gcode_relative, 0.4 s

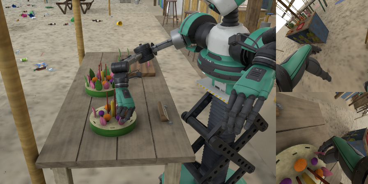R 509 -51 47, 27 -14 -95, -17 97 -19, 3, tips 15 37 124, 24 55 126, 7 54 125, -10 41 59, -21 40 53. L 349 401 281, -1 0 -100, -94 -34 0, 96, tips 15 12 123, 21 -106 124, 4 -106 125, -13 -107 122, -28 -104 102. Base. Camera 792 767 612, -36 -82 -45, -92 40 0

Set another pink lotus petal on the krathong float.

T1 G91 G1 X0.0 Y0.0 Z0.5 A0.0 B0.0 C0.0 S10.0
T1 M100 (thumb) -0.4 -6.3 0.7
T1 M100 (index) 0.1 4.9 0.5
T1 M100 (middle) 0.3 5.2 1.5
